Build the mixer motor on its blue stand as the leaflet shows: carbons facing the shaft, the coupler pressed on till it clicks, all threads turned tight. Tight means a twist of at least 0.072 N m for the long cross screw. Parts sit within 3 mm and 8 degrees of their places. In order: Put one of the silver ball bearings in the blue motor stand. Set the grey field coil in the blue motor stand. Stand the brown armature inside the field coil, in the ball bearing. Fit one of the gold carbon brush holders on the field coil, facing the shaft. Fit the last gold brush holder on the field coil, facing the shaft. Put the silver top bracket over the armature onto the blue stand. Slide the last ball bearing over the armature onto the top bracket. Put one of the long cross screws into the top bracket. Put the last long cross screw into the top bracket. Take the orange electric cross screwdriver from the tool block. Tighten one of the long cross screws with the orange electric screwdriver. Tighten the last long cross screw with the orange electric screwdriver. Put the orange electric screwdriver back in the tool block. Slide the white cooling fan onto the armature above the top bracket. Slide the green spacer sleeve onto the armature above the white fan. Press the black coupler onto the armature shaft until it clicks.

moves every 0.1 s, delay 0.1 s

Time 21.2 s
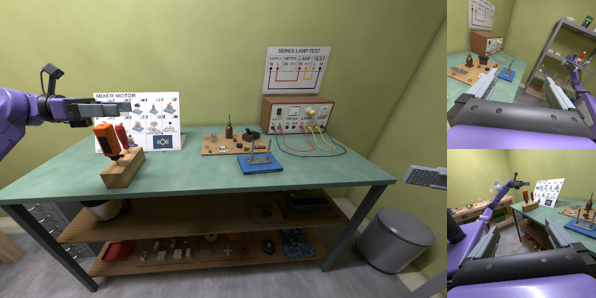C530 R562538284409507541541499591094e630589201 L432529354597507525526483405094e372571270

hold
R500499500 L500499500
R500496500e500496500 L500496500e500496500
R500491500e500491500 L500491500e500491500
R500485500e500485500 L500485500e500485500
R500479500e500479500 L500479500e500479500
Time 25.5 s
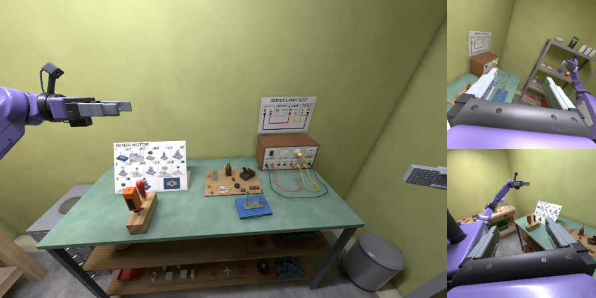C530 R562538284409507541541499591094e630589201 L432529354597507525526483405094e372571270

hold
B501500499
B509500491
B524500478
L502501504 B539499463
R504502508 L505503509 B551498452
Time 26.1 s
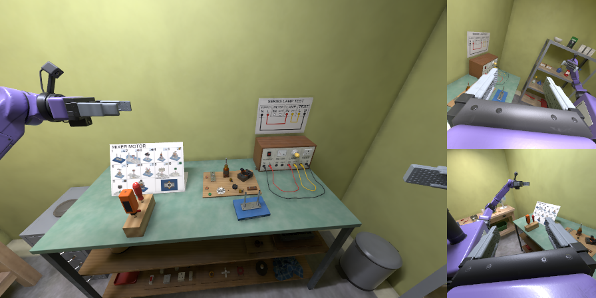C530 R562537284409507541541498591094e631589204 L432528354597507525526484405094e374571277

L505503509 B557497445
B558497446
B554497450
B545498459
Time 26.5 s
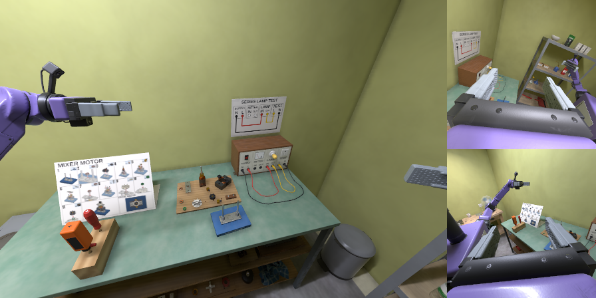C530 R562538284409507541541500591094e630589200 L432529354597507525526483405094e374570274

B531499472
B515500487
R497498495 L496498494
hold
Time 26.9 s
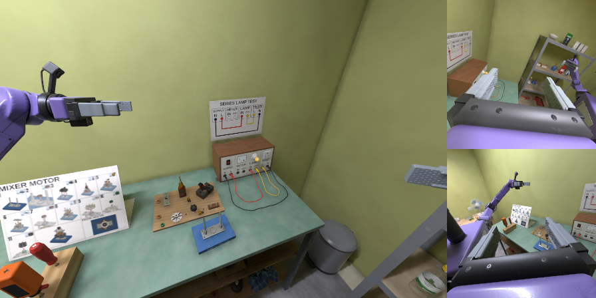C530 R562538284409507540540500591094e629589199 L432529354597507525526483405094e371570268

hold
hold
hold
hold
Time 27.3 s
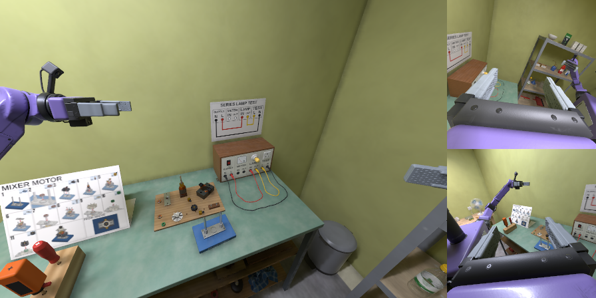C530 R562537284409507541541499591094e630589201 L432529354597507525526483405094e372571270

hold
hold
hold
hold
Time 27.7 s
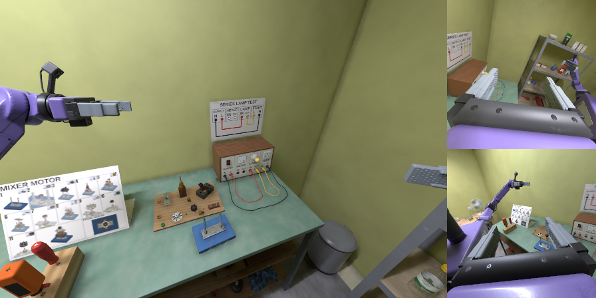C530 R562537284409507541541499591094e630589201 L432528354597507525526483405094e372571270

L500513504499498502500
L498527506499497504500
L495546509498494506500
L493559512498493508497
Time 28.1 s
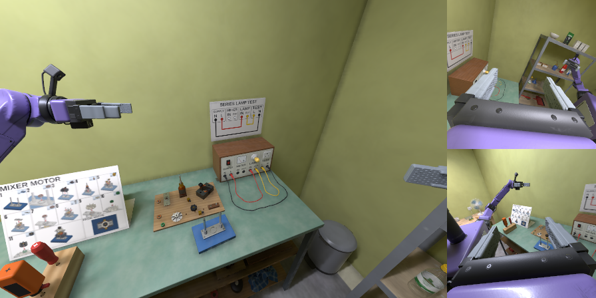C530 R562537284409507541541499591094e630589201 L432533355596509527528483406094e371574269

L493568514498491509500
L493572515497491510494
L493573514497491511500
L493573514497491511494
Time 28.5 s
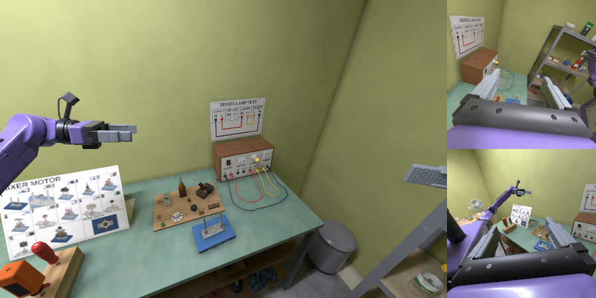C530 R562537284409507541541499591094e630589201 L430554359591519536539484409085e370583265

L493573514497490511500
L492573514497490511494e498517487
L492574515497490511500
L492573514498491511495
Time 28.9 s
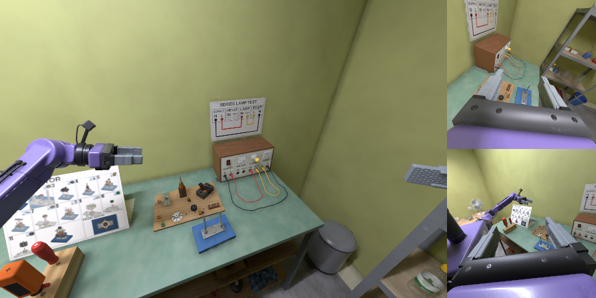C530 R562537284409507541541499591094e630589201 L427578364584531544550486414073e369590261

L492573514498491510500
L492573514497490510494
L491573514497490510500
L491573514497490511494
